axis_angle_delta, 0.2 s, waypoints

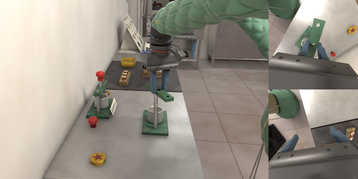R 555 -88 211, 0 0 -100, 96 28 0, 110. L 553 261 176, 0 1 -100, 72 69 0, 30. Camera 360 1013 491, 32 -87 -38, -94 -35 1

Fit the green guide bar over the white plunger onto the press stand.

right rotation: 0.89 -0.03 0.46 0.3
left position: 1.8 -4.7 1.0; rotation: -0.01 0.00 -1.00 16.6; gripper: 1.9
